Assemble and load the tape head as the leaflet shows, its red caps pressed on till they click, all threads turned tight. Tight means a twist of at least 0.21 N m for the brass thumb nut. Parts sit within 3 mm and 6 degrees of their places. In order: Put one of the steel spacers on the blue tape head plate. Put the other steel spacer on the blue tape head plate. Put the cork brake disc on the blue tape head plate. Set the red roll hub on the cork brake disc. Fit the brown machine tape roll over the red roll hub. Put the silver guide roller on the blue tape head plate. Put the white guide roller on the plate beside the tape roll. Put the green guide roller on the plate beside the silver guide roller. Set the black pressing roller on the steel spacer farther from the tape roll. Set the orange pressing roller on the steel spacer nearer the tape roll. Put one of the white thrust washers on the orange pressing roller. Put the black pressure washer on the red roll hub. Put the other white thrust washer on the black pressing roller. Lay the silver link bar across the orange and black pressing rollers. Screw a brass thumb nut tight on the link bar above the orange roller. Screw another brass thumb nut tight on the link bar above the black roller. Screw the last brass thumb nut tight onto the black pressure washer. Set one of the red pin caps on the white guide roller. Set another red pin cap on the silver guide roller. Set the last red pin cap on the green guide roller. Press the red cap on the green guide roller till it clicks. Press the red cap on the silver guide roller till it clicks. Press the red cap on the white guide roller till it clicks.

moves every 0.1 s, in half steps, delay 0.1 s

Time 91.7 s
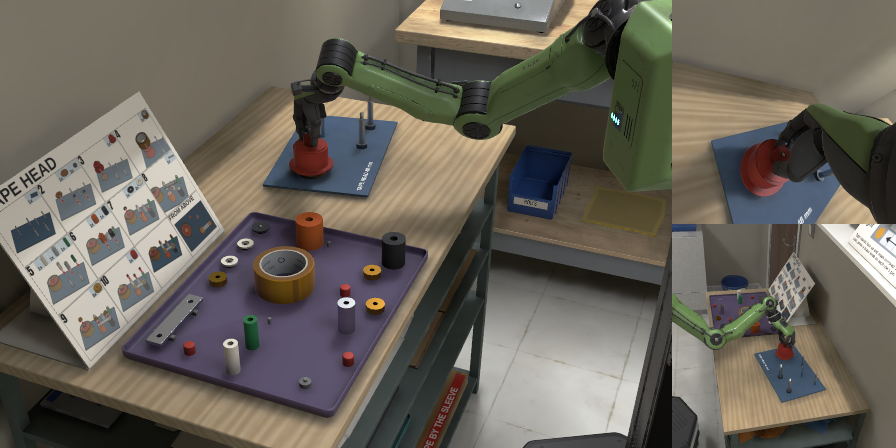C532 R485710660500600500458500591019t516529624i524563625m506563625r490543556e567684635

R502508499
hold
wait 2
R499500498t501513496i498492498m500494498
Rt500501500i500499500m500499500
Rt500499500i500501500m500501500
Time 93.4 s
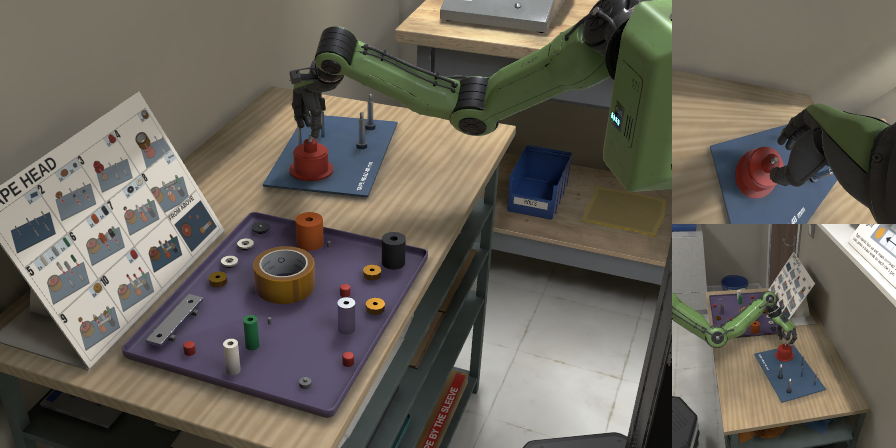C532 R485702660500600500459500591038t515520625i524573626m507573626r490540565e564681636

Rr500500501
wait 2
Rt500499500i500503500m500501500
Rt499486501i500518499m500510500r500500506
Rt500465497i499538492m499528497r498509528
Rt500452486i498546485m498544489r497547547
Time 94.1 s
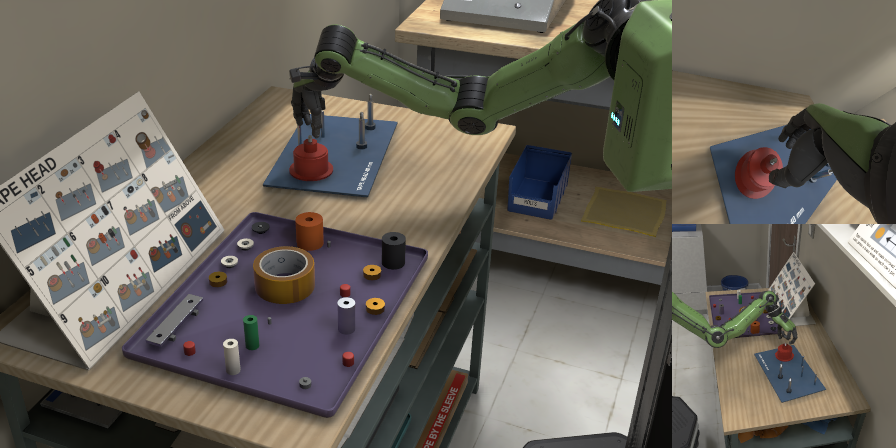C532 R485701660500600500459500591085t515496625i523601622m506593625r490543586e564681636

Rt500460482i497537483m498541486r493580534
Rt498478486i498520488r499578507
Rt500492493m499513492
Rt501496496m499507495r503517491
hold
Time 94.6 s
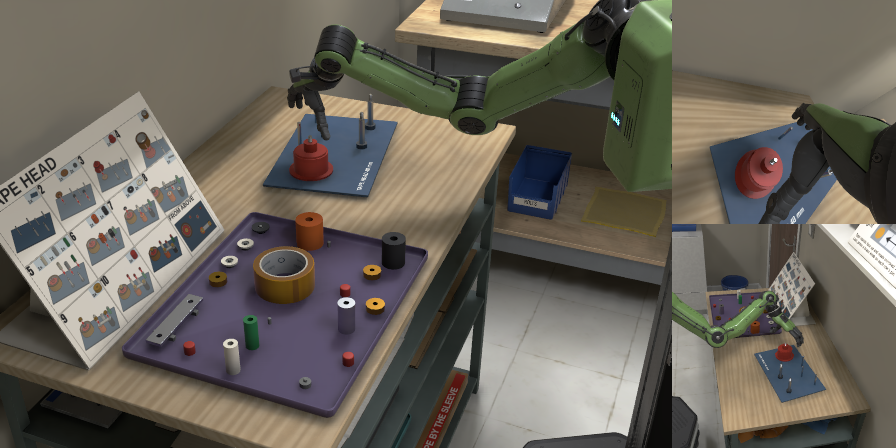C532 R485701660500600500459500591096t515465608i521629607m504629609r487628606e564681636

R500498494t500506505i500492507m500491508r501492507
R500498485500496500500t500512510i500488510m500488510r500489509
R498496468500488500500i500488509m500488509r500489509
R496496452500482500500t500509506i500489508r500490507
R495498438500476500500i500495504m500495504r500496503
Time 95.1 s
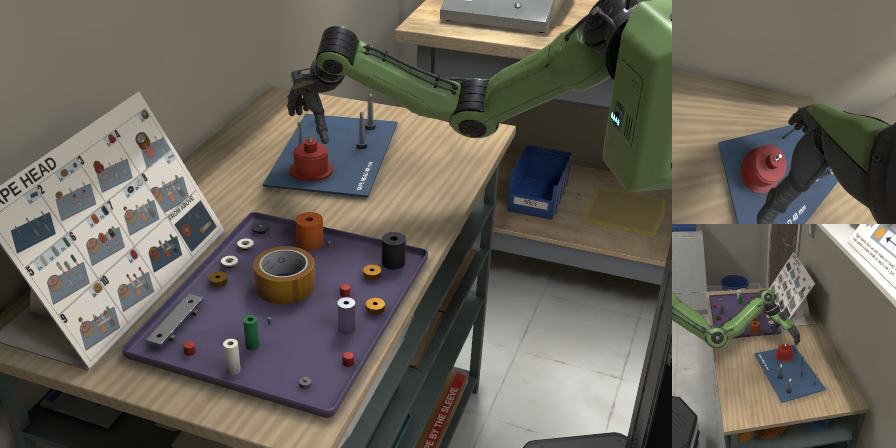C532 R484701654500600500452500588096t515476617i521616618m504617619r487617616e564683634

R493498423500470500500t500504502i500495503m500495503r500496503
R492498415500466500500t500504502
R491498413500464500500t500501501i500497501r500498501
R491500413500464500500t500503500i500494502m500496501
R491500413500464500500t500499499i501500500m500500501
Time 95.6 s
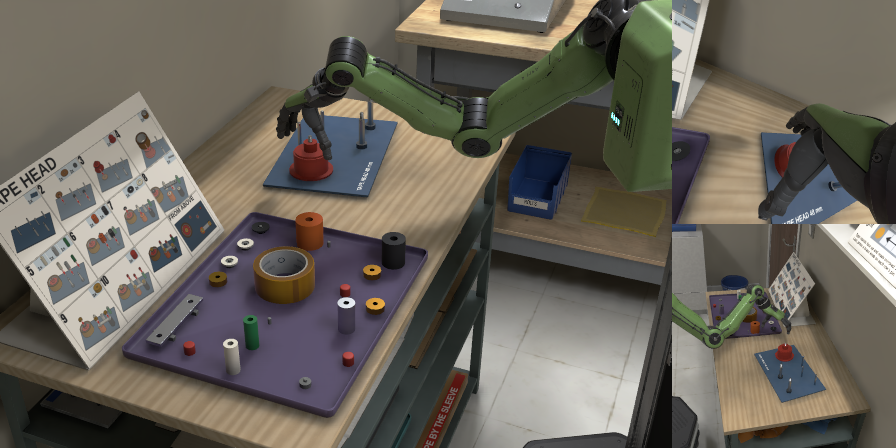C532 R482700632500600500427500568096t515481620i521609622m504611622r487613618e564690624

R491500413500464500500t500501500i500502499m500501500
R491500413500464500500t500500501i500503499
R492500410500464500500
R492500410500464500500
R492500410500464500500
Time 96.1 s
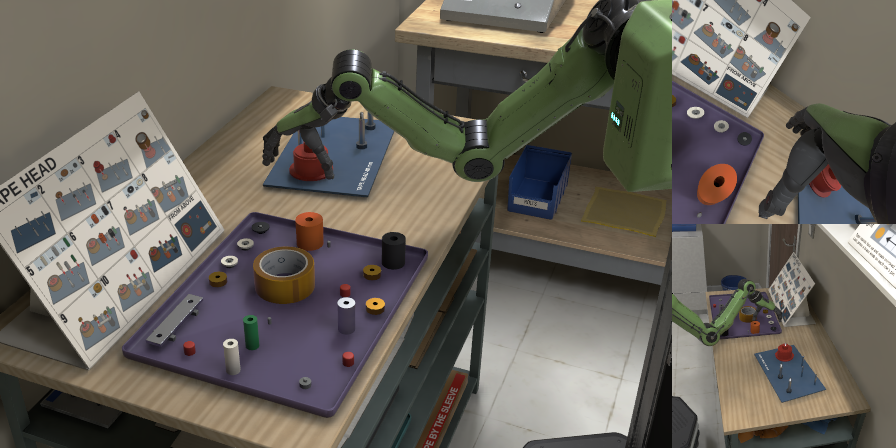C532 R480701607500600500407500537096t515482620i521611621m504612622r487613618e563694610

R491500411500464500500
R492502409498464501500
R492504409498466501500
R493506406499464498500
R492508404500464500500
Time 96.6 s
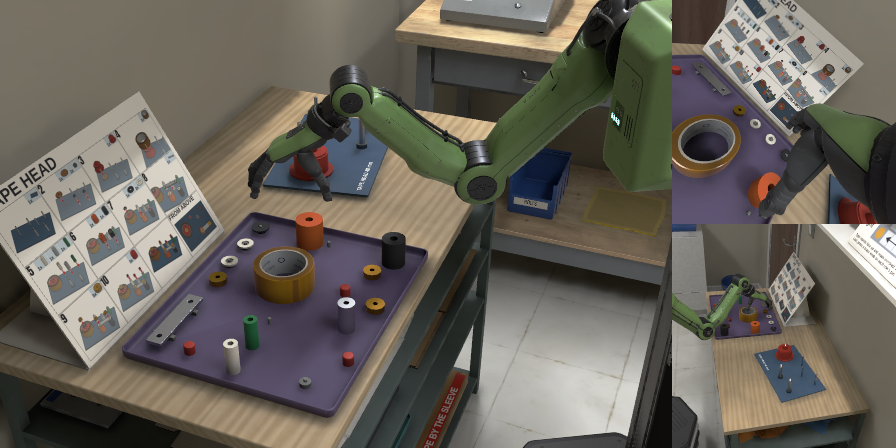C532 R478701582500600500400500504096t515482620i521611621m504612622r487613618e561696594

R493510406500466500500
R493510412500468500500
R494512425500474500500
R495516444498482501500
R497516465498488501500
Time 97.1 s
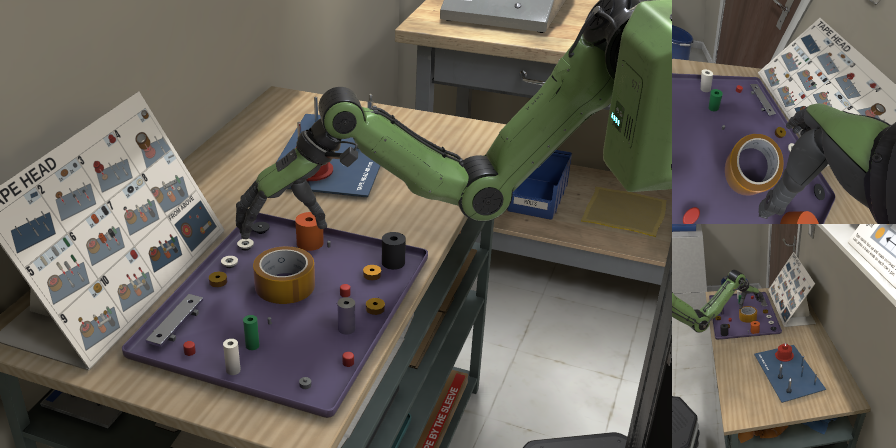C532 R476705563500600500402500480096t515482620i521611621m504612622r487613618e560694580

R500516485
R500512496
R502508499
R500504500500500500500
hold
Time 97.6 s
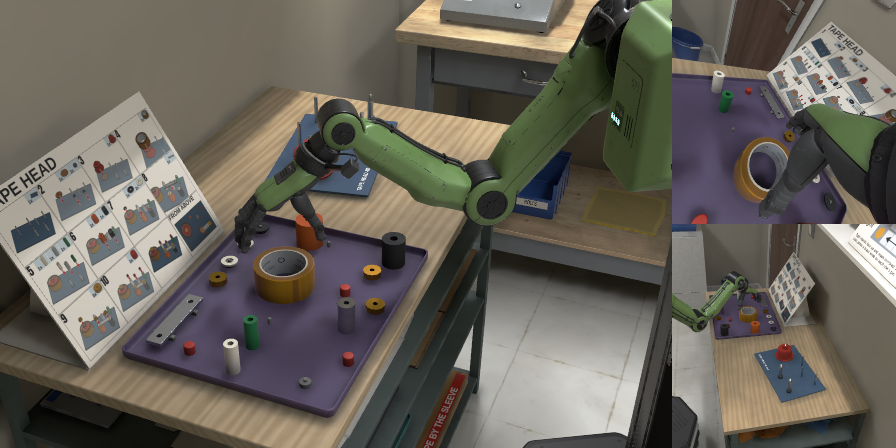C532 R476707562500600500402500478096t515482620i521611621m504612622r487613618e561695579

hold
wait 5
R500506496
R501514491500498500500
R503528490
R502534493500498500500
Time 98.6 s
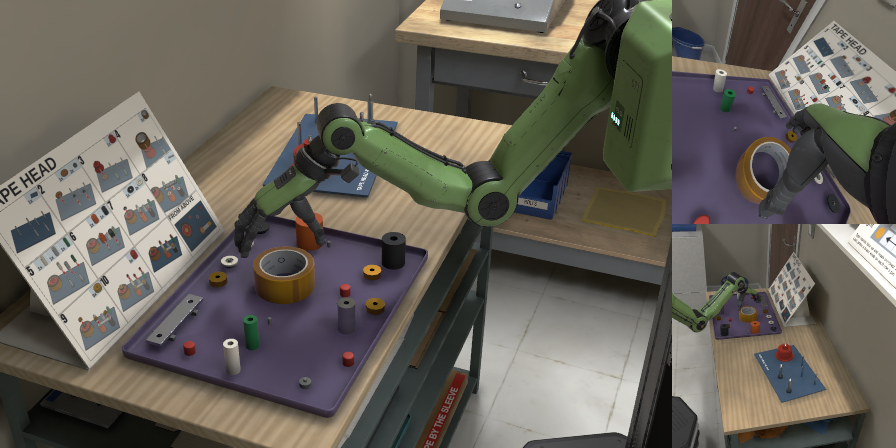C532 R476710561500600500403500477096t515482620i521611621m504612622r487613618e563696578

R501536497
R500532500
R500524500
R500516500
R500510500
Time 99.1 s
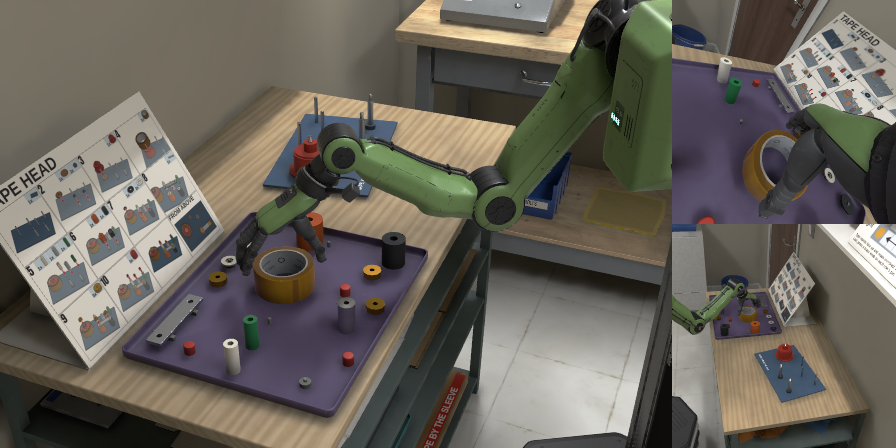C532 R476718560500600500403500477096t515482620i521611621m504612622r487613618e565698578

R500504500
hold
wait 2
Rt500506503i500495503m500495503r500495503
hold
Rt500506502i500493503m500494502r500495503
